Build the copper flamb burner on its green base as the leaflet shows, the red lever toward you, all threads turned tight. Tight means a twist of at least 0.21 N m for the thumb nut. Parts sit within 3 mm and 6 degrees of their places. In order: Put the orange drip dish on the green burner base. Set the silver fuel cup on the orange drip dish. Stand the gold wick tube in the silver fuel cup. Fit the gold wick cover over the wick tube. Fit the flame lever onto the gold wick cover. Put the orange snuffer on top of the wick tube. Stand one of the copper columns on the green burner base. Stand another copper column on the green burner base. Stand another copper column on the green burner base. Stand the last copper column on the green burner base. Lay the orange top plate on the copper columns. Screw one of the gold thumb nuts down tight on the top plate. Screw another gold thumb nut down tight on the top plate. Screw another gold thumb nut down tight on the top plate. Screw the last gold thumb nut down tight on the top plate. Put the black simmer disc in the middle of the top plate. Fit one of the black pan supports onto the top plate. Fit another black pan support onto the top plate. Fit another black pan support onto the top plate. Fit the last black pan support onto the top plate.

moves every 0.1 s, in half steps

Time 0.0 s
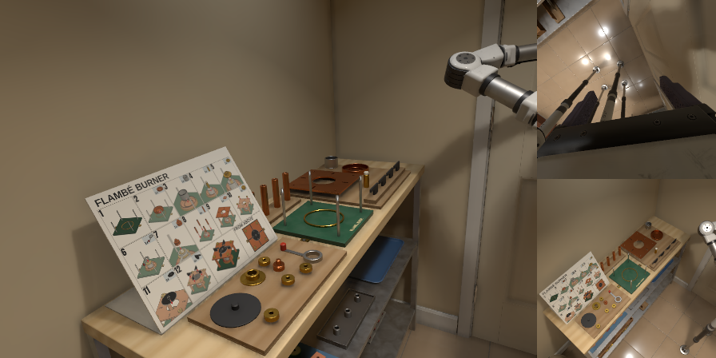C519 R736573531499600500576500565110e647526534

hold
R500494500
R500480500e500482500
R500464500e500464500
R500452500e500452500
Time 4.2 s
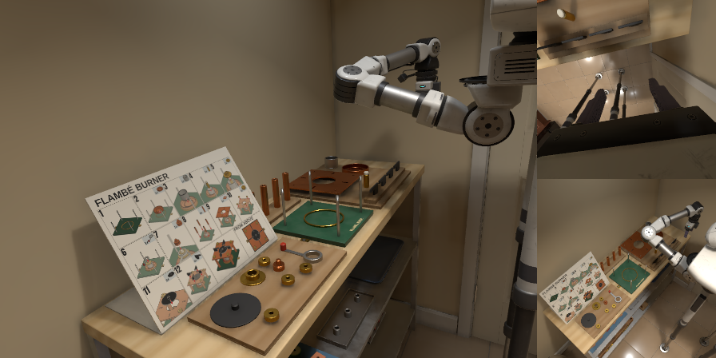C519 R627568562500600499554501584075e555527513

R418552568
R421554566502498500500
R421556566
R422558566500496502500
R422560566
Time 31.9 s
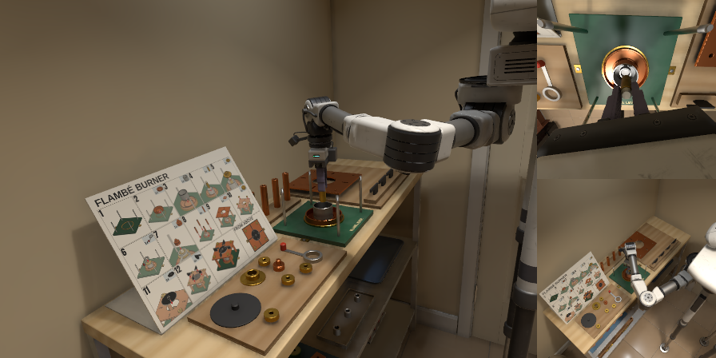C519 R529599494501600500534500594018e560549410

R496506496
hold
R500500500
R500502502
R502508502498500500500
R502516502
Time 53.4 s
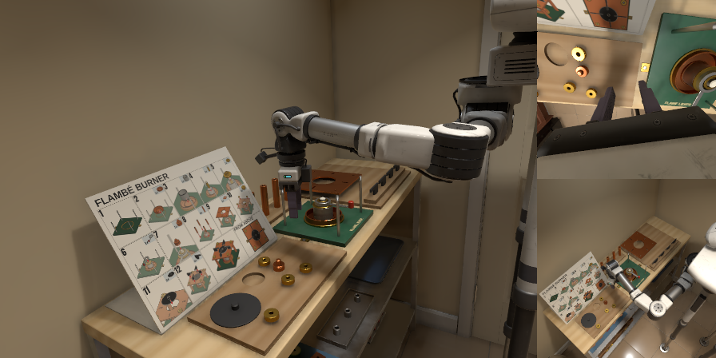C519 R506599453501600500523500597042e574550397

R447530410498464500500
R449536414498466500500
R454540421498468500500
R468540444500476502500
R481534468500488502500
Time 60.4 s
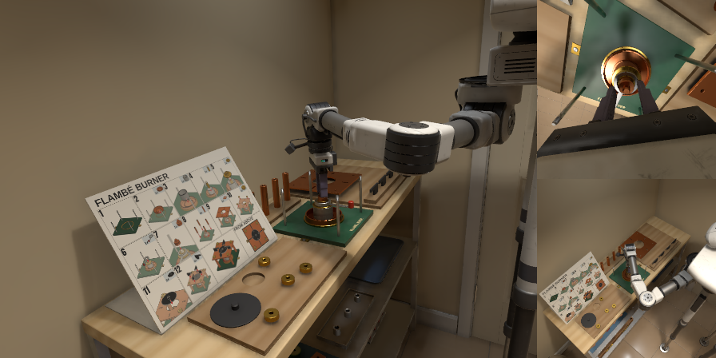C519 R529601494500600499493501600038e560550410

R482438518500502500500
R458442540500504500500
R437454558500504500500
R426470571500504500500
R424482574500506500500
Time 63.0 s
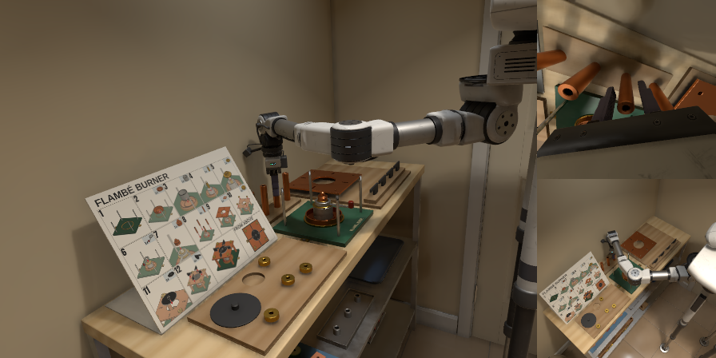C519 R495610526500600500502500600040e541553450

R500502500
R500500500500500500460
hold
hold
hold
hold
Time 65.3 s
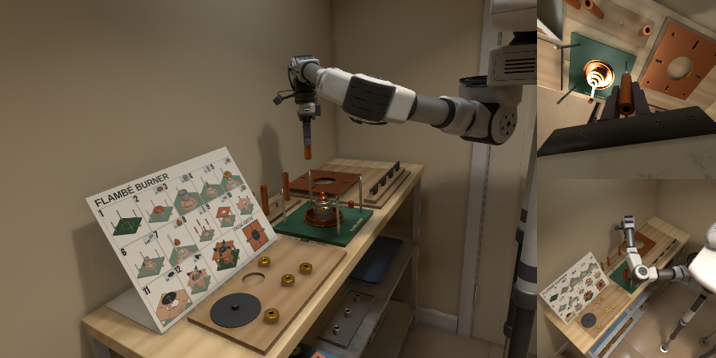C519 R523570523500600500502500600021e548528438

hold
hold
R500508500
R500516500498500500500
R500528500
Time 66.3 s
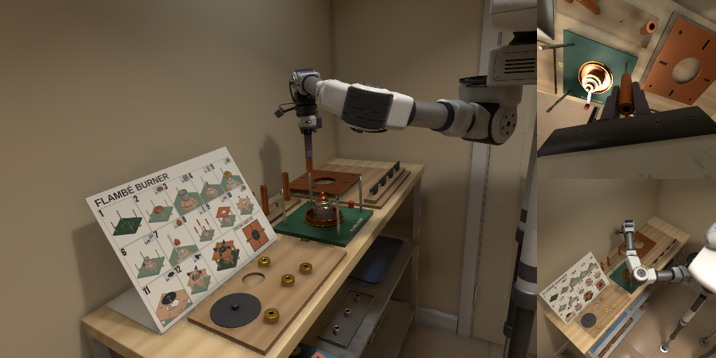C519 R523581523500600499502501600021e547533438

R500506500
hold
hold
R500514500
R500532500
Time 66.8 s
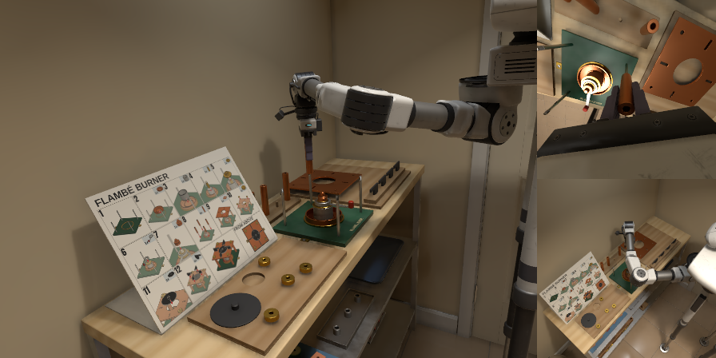C519 R523583523500600499502501600021e547534438

R500552500
R500564500
R500570500
R500570498
R500564500
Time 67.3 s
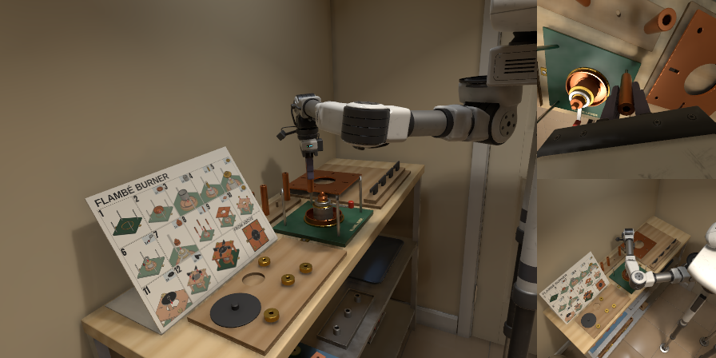C519 R523600523500600499502501600021e545541437

R500556500
R500544500
R502534500
R502524500
R502516500
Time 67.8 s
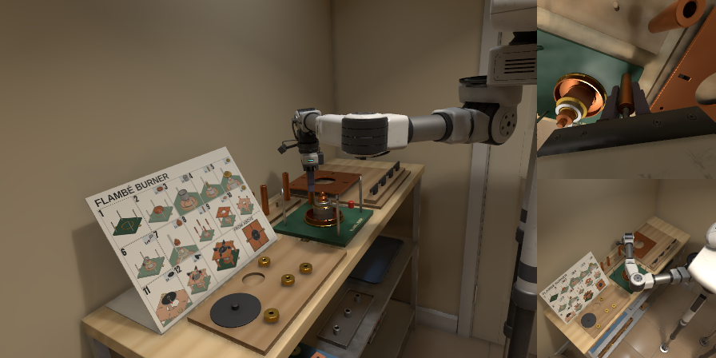C519 R523610523500600499502501600021e545547437

R500508500
hold
hold
R500502500500500500513
hold
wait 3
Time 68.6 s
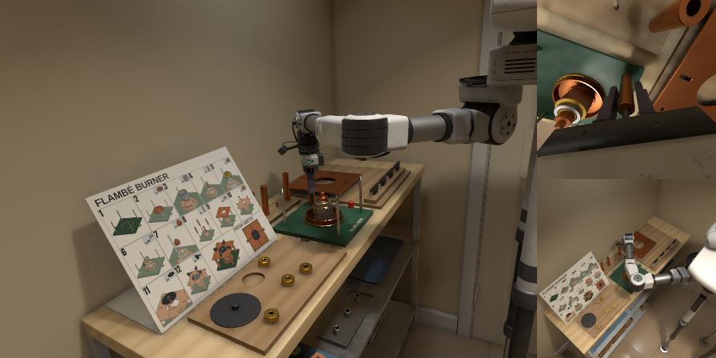C519 R523610523500600499502501600034e545547437

hold
R500498500
hold
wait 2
R500480500
R500456500500500500506
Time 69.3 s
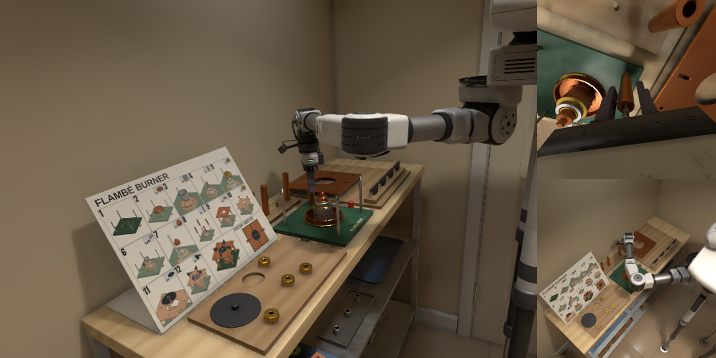C519 R523608523500600499502501600034e545547437

R500428500
R496412498
R479410494
R455424489
R427448482
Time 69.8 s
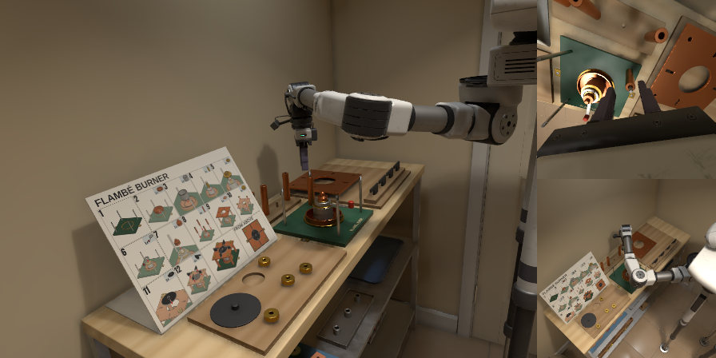C519 R517588521500600499502501600040e546537437

R406470476
R396492473
R397508471
R400524473
R408534476
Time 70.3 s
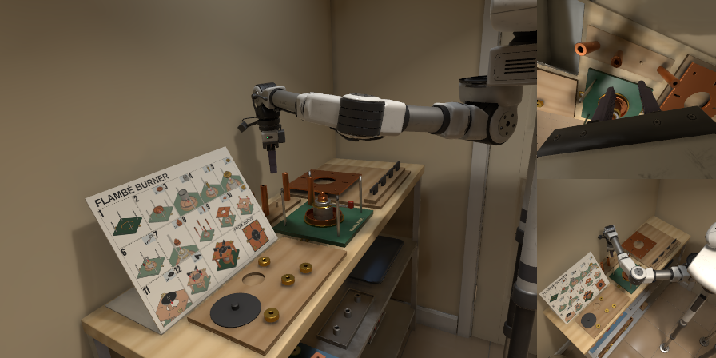C519 R492588514501600499502501600040e544538442

R433538483
R461536490
R484524496
hold
hold
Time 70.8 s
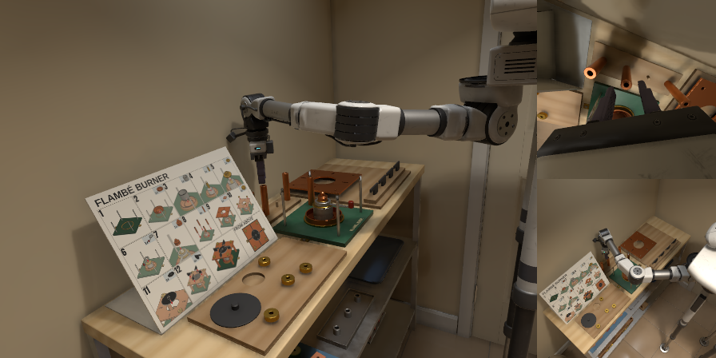C519 R485594512501600499502501600040e543541445

hold
R502510500
R502522500502500500500
R502538498
R500548498
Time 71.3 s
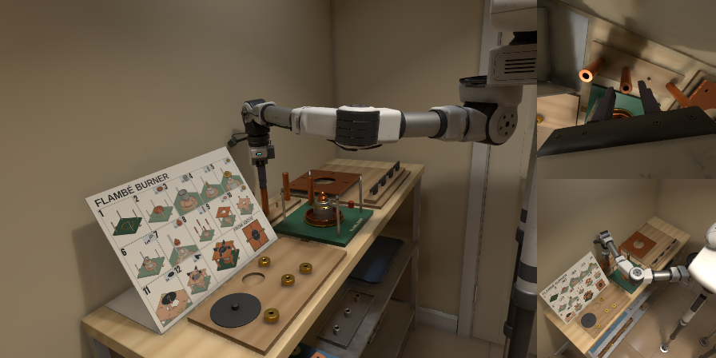C519 R485599512501600500502500600040e543544444

R500550500
R500546500
R500538500
R500532500
R500522500
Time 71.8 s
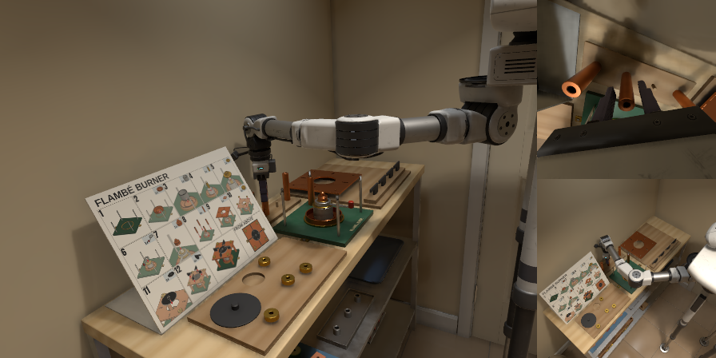C519 R485610512501600500502500600040e543549444

R500514500
R500506500
hold
hold
R500500500500500500460
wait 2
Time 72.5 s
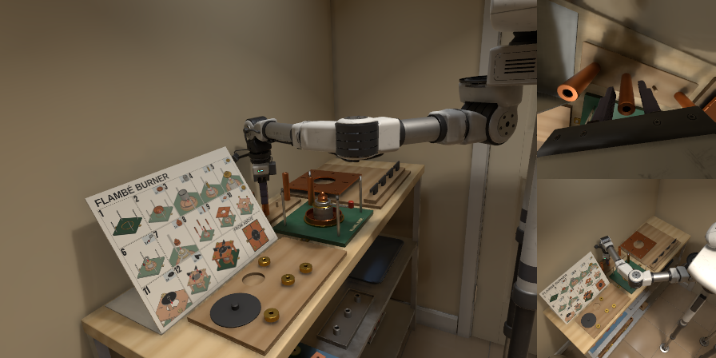C519 R485611512500600500502500600036e543550443

hold
hold
hold
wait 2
R500478502
R500452500
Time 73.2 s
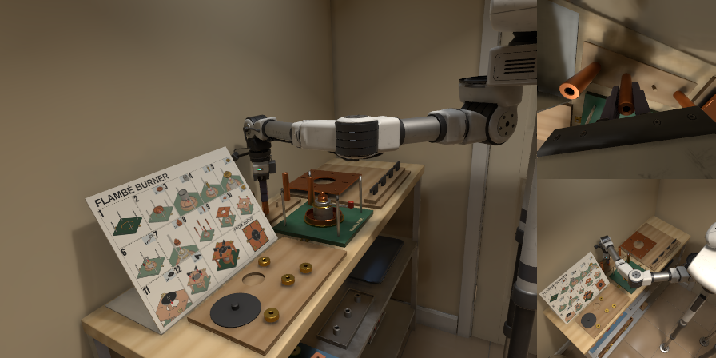C519 R485608512501600500502500600021e543549444

R502420498
R505402490
R515394473
R527400455
R537408438
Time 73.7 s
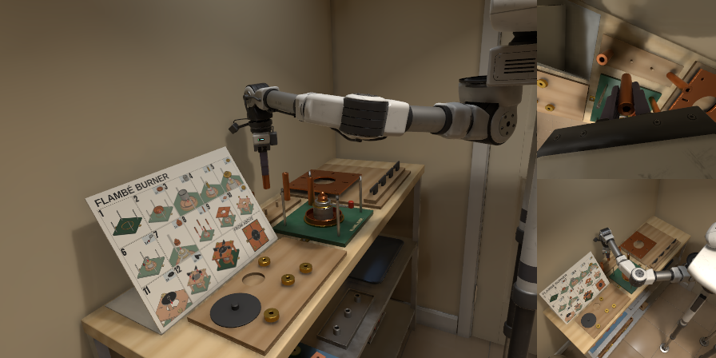C519 R489584506500600500502500600021e545537439

R542416428
R542428424
R542442426
R532470441
R522492462
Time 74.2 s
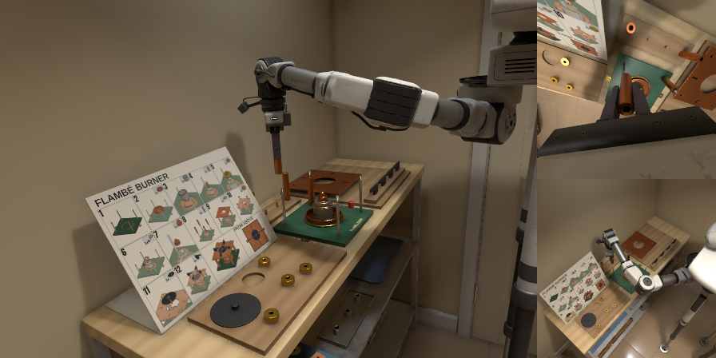C519 R499570489500600500502500600021e555530423

R510504481
hold
hold
hold
R500508502
R502516502
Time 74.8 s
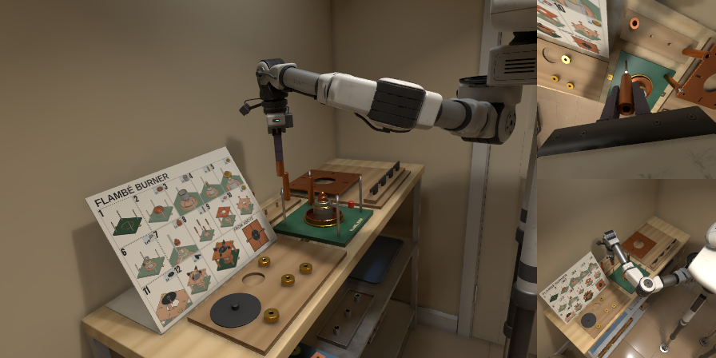C519 R500571488501600500502500600021e556530421

R502530500
R500538500
R500540500
R500534500
R500524500
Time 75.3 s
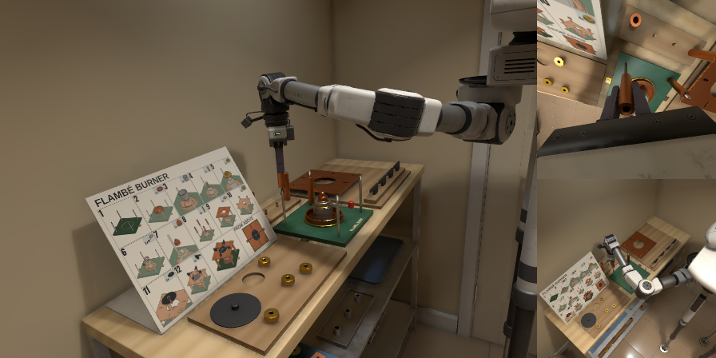C519 R500580488500600500502500600021e556534419

R500516500
hold
hold
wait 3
R500516500
R500532500
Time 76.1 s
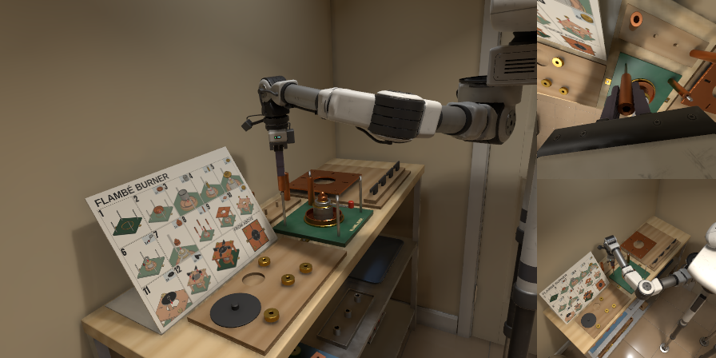C519 R500583488500600500502500600021e556536419

R500552500
R500562500
R500570500
R500570500
R500564500
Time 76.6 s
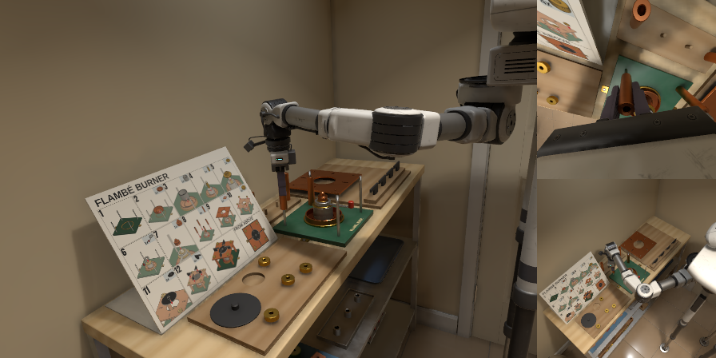C519 R500598488501600500502500600021e555544418

R500556500
R500544500
R500534500
R500524500e498516502
R500516500e498516502
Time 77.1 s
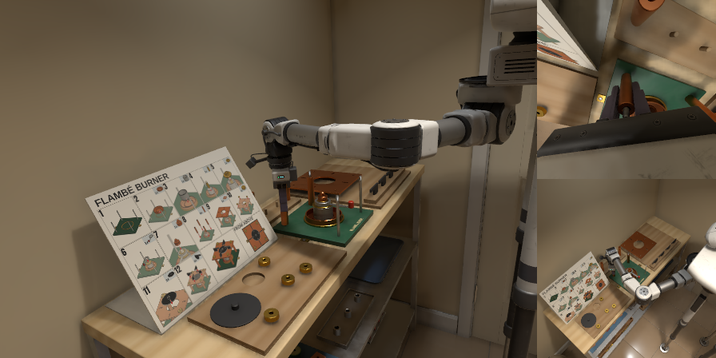C519 R500609488501600500502500600021e555549417

R500508500
hold
hold
R500502500498500500513
hold
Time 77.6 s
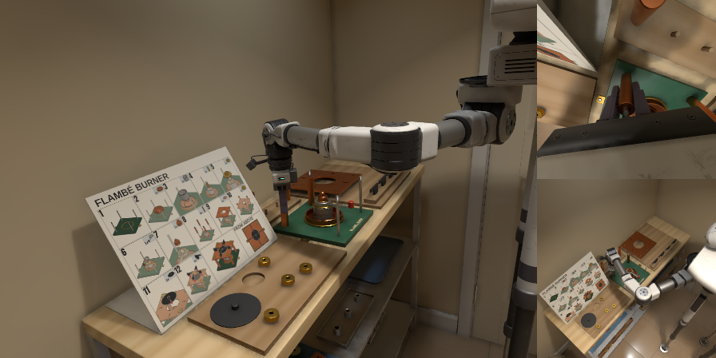C519 R500610488501600499502501600021e555550417

hold
hold
hold
hold
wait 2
R500480500
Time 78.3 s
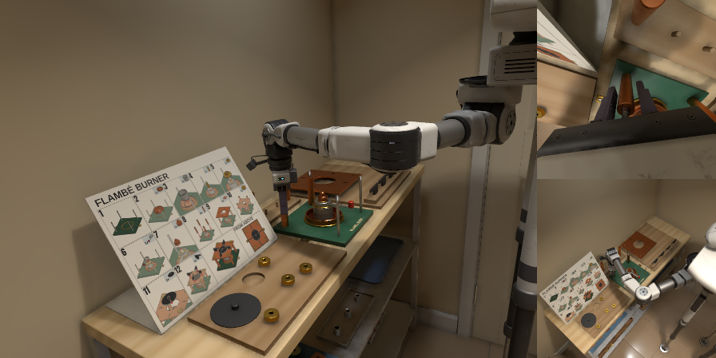C519 R500610488501600499502501600034e555550418

R500456500500500500506
R500426500
R502408504
R503408525
R505422551
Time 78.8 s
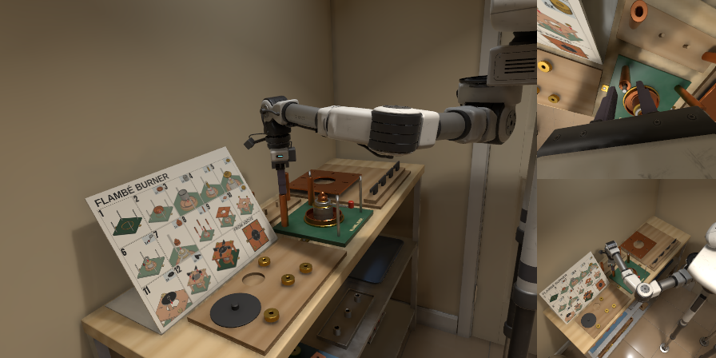C519 R500593489500600499502501600034e554541419

R505444581
R507464599
R508484610
R508498610
R508508610
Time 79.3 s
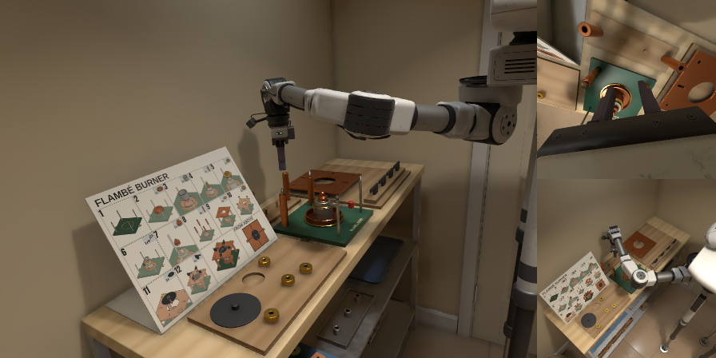C519 R502584514501600498502502600040e546536437

R508516610
R509526606
R508536595
R505538567
R502534540
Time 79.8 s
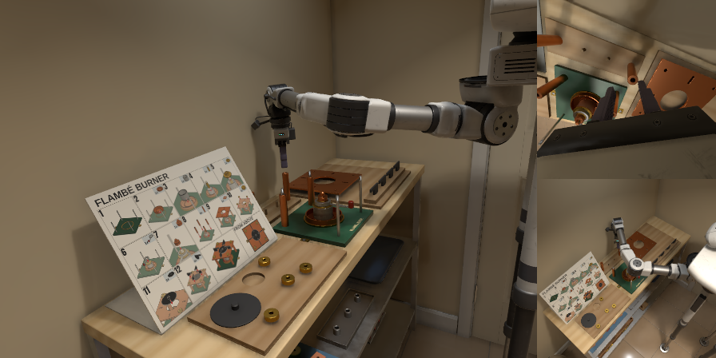C519 R503591538501600498502502600040e541539458

R500522516
hold
hold
hold
hold
R500510500502500500500
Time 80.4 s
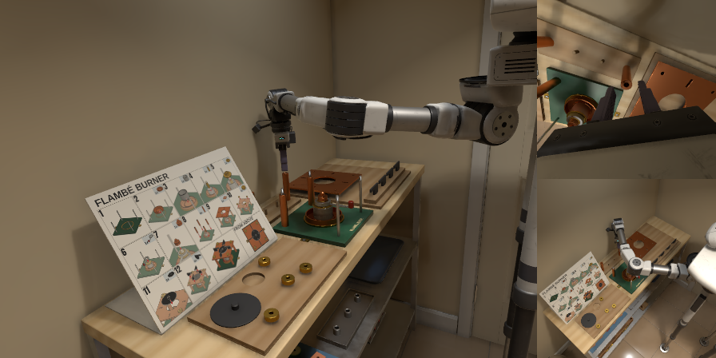C519 R503594540500600499502501600040e540540459

R502522500
R502538498
R500548500
R498550500
R500546500
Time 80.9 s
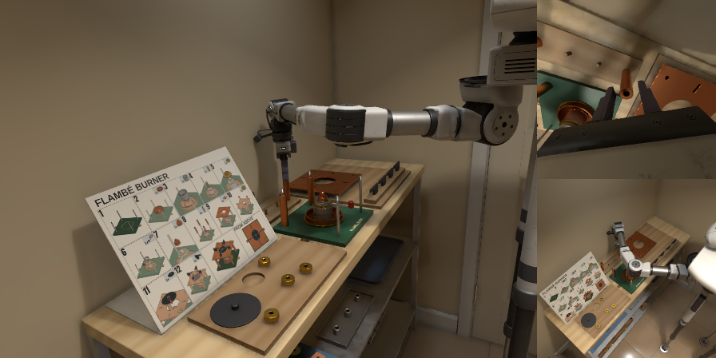C519 R504603540500600499502501600040e540545458

R500538498
R500532500
R500522500
R500514500
R500506500
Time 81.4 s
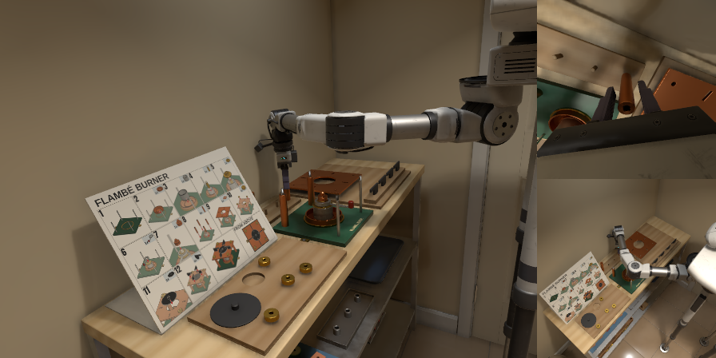C519 R504610540500600499502501600040e540548458

R500502500
hold
R500500500500500500460
R500500500
hold
hold
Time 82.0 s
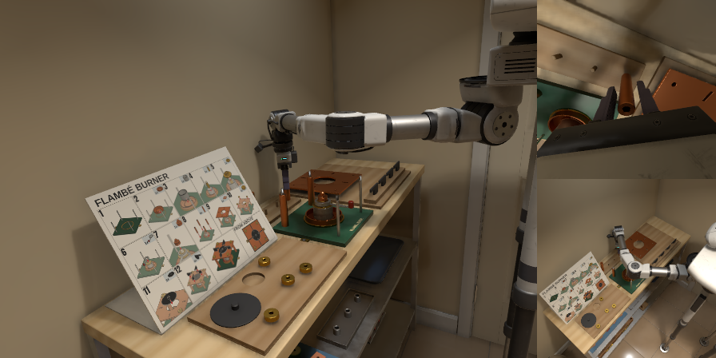C519 R504611540500600499502501600029e540549458

hold
hold
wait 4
R500478500
R500454500
R500422500
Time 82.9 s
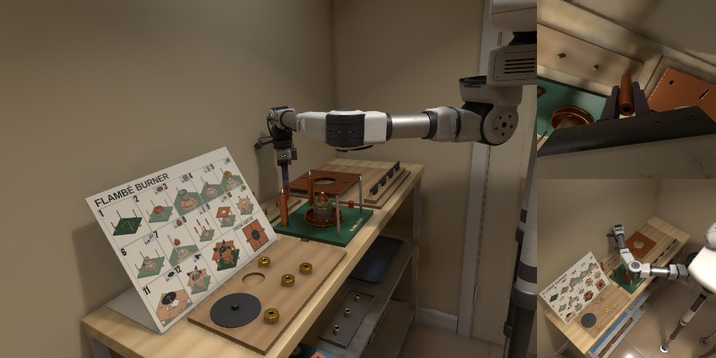C519 R504607540500600499502501600021e540546458

R504402498
R513390491
R524392482
R539400470
R553410459
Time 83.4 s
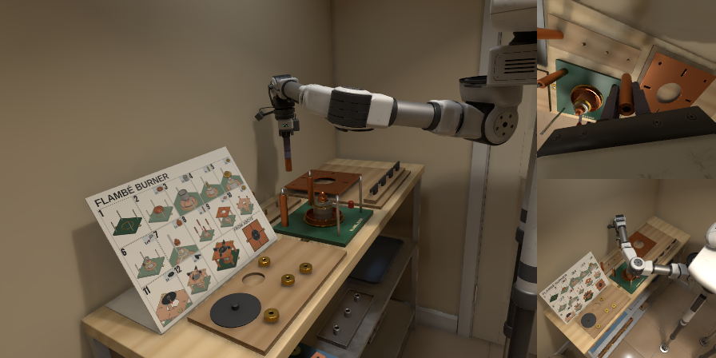C519 R508581537500600500502500600021e542533455

R566424451
R574438444
R581454438
R585464435
R588474433
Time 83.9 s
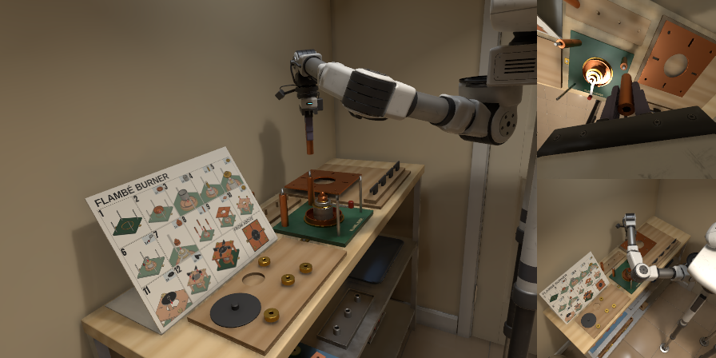C519 R527566523499600500502500600021e549525438

R590482433
R592494431
R592502431
R588514433
R579524440
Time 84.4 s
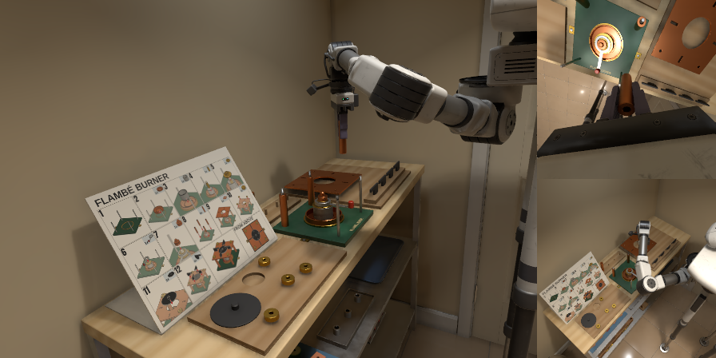C519 R550564506499600500502500600021e559525419

R559532456
R537532474
R517522490
R504510496
hold
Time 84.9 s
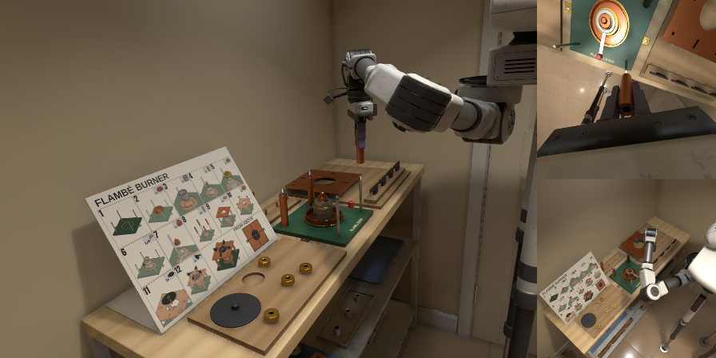C519 R558570499500600500502500600021e563529411

hold
R500506502
R500514502
R500528502
R500538500
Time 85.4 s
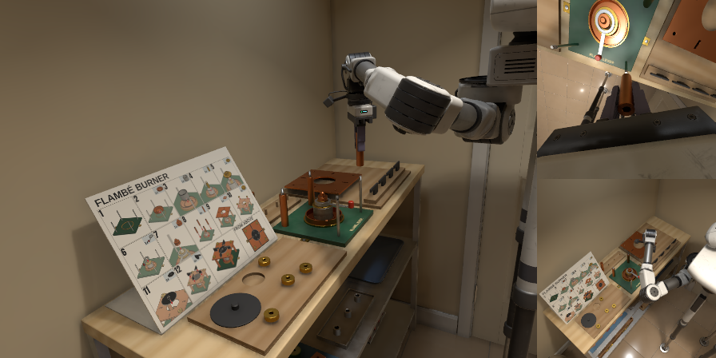C519 R558573499500600500502500600021e563531411

R502540500
R500532500
R500522500
R500516500
hold
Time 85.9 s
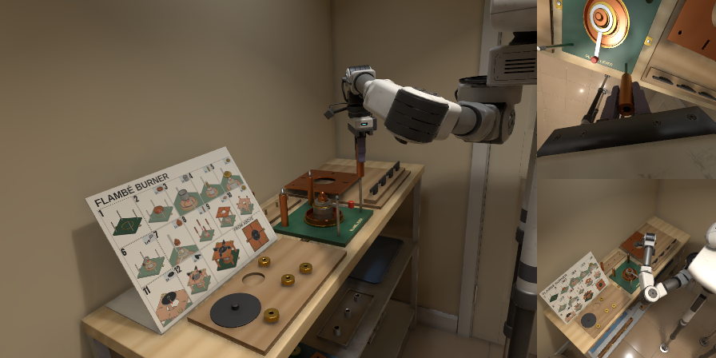C519 R558581499500600500502500600021e562535411

hold
hold
R500514500
R500532500
R500552500
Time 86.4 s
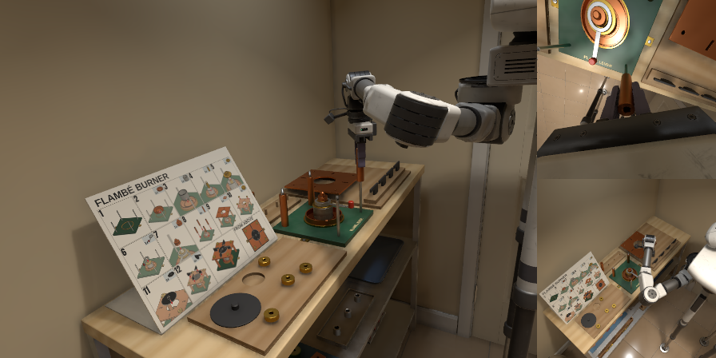C519 R558586499500600500502500600021e562536411

R500562500
R502570500
R500570500
R500564500
R500554500
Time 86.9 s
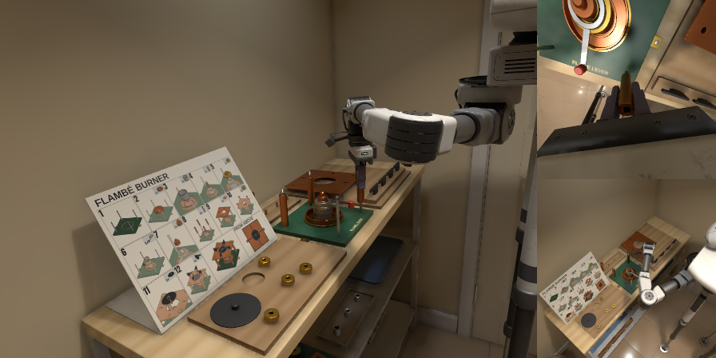C519 R558603500500600500502500600021e561545410

R500542500
R502534500
R500524500
R500516500
R500508500
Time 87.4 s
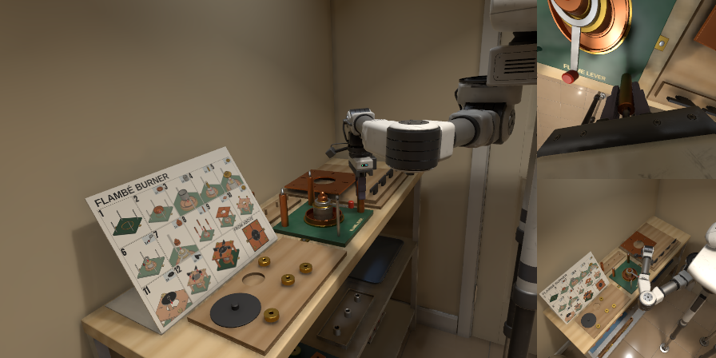C519 R558610500500600500502500600021e561549410

hold
hold
hold
R500500500500500500513
hold
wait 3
